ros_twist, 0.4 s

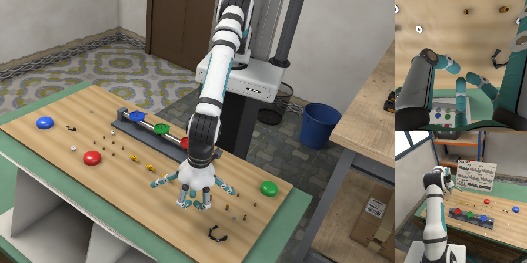R 722 101 69, 0 0 -100, 94 33 0, 16, tips 0 -16 133, 113 -37 129, 10 13 132, -9 13 132, -113 -37 129. Base. Camera 1396 268 812, -78 -21 -58, -34 93 12

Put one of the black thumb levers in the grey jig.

twist: {linear: {x: 0.021, y: 0.079, z: 0.002}, angular: {x: -0.01, y: 0.01, z: -1.80}}
gripper: {position: 0.016}
thumb: {thumb_x: 0.000, thumb_y: 0.000, thumb_z: 0.000}
index: {index_x: 0.000, index_y: 0.000, index_z: 0.000}
middle: {middle_x: 0.000, middle_y: 0.000, middle_z: 0.000}
ring: {ring_x: 0.000, ring_y: 0.000, ring_z: 0.000}
little: {little_x: 0.000, little_y: 0.000, little_z: 0.000}
cmd_vel: {linear: {x: 0.000, y: 0.000}, angular: {z: 0.000}}
